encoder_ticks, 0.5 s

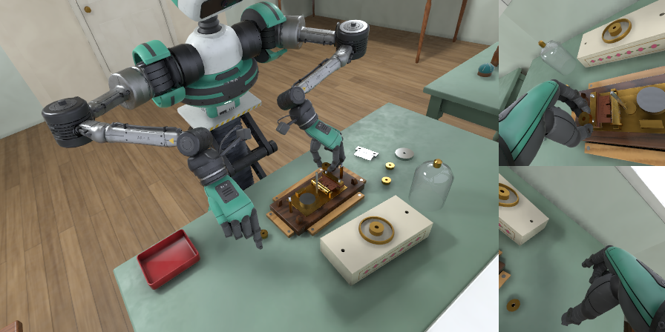R joints 113 64 -105 105 68 -59 49, 577 -270 149, 0 -1 -100, 100 0 0, 62, tips 16 -8 124, 15 94 127, 6 44 74, -10 40 66, -21 39 59. L joints 94 31 -96 112 48 -96 109, 493 59 79, 0 -1 -100, -89 -45 0, 16, tips 16 -28 124, 24 -59 125, 7 -60 125, -10 -42 56, -22 -42 51. Torso joints 221. Base. Camera 966 -426 674, -68 35 -64, 56 81 -16
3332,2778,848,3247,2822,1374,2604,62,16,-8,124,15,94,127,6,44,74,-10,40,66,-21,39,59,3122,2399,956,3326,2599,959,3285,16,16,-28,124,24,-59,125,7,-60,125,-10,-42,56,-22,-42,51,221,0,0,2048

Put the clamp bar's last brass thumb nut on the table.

3305,2682,865,3299,2754,1320,2762,52,15,-3,124,15,99,125,6,44,73,-10,40,67,-21,39,60,3167,2504,974,3375,2626,1030,3146,1,16,-44,120,22,-50,122,6,-51,121,-11,-43,56,-22,-42,51,220,0,0,2048
